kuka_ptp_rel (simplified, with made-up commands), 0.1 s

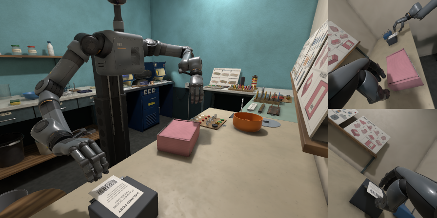R joints -14 42 1 80 -17 17 58, 555 -504 922, 67 5 -74, 74 4 68, 31, tips 17 23 123, 26 70 125, 6 71 125, -15 71 121. L joints 58 68 -73 121 65 -36 16, 536 72 1003, 4 -7 -100, -55 83 -8, 31, tips 17 -23 123, 26 -70 124, 6 -70 124, -15 -71 121. Torso joints 746. Base. Camera 902 -670 1204, -58 76 -30, 80 61 -1

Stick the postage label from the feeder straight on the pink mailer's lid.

R: PTP_REL {A1 1.61, A2 -0.58, A3 -0.62, A4 -1.99, A5 0.10, A6 0.45, A7 -0.72}
R: GRIP(31.5)
L: PTP_REL {A1 0.04, A2 -0.08, A3 -0.02, A4 -0.14, A5 0.13, A6 0.01, A7 -0.12}
L: GRIP(31.7)
